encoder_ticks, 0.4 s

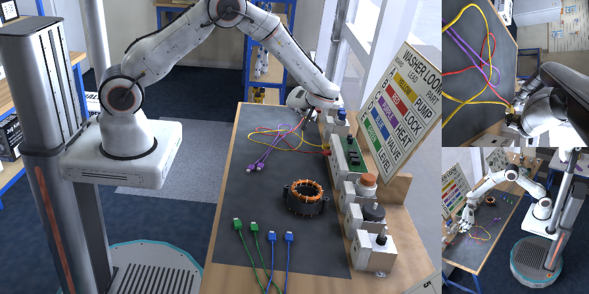R joints -18 45 89 -88 -72 16, 633 404 930, 44 56 -70, -75 66 5, 4, tips 21 49 176, 22 85 178, 9 63 90, -14 60 80, -31 59 73. Torso joints 574. Base. Camera 434 -894 1555, -9 85 -52, 99 12 3
1845,2563,3064,1049,1234,2232,4,21,49,176,22,85,178,9,63,90,-14,60,80,-31,59,73,574,0,0,2048

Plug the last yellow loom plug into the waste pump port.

1841,2421,3283,1174,1411,2117,0,23,69,169,26,64,170,9,64,89,-15,61,79,-30,59,73,573,0,0,2048
